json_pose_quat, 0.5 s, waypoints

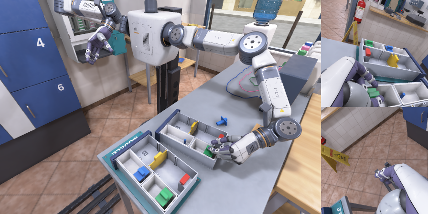R 433 44 1171, 39 73 -56, 67 -65 -36, 96, tips 15 -12 123, 21 106 124, 4 106 125, -13 107 122, -28 104 102. L 383 615 966, 12 -84 -53, -99 -14 -1, 7, tips 15 -31 124, 15 -63 125, 7 -43 70, -10 -40 62, -22 -40 56. Base. Camera 767 709 1424, -58 -52 -62, -67 75 -1
{"right": {"position": [0.433, 0.044, 1.171], "rotation": [0.324, -0.842, -0.270, -0.338], "gripper": 0.096, "thumb": [0.015, -0.012, 0.123], "index": [0.021, 0.106, 0.124], "middle": [0.004, 0.106, 0.125], "ring": [-0.013, 0.107, 0.122], "little": [-0.028, 0.104, 0.102]}, "left": {"position": [0.383, 0.615, 0.966], "rotation": [0.314, 0.658, -0.578, 0.366], "gripper": 0.007, "thumb": [0.015, -0.031, 0.124], "index": [0.015, -0.063, 0.125], "middle": [0.007, -0.043, 0.070], "ring": [-0.010, -0.040, 0.062], "little": [-0.022, -0.040, 0.056]}, "base": [0.000, 0.000, 0.000]}

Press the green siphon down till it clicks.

{"left": {"position": [0.376, 0.614, 0.968], "rotation": [0.224, 0.707, -0.618, 0.260], "index": [0.015, -0.063, 0.126], "middle": [0.007, -0.043, 0.074], "ring": [-0.010, -0.040, 0.066], "little": [-0.021, -0.039, 0.059]}}
